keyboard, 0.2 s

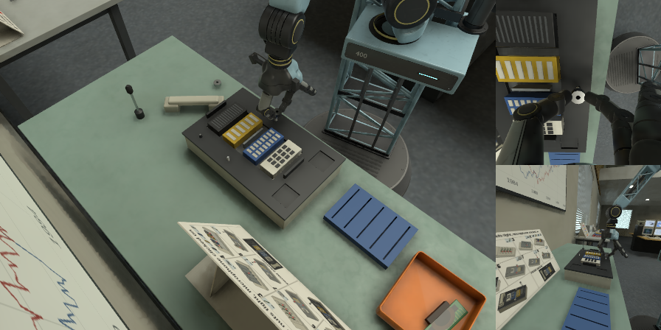R 63 777 703, 0 100 -1, 73 0 69, 20, tips 0 -23 175, 30 113 166, 0 20 177, -30 121 161. Base. Camera 899, -2 84 55, 100 3 0

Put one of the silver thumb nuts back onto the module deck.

> f4 x15
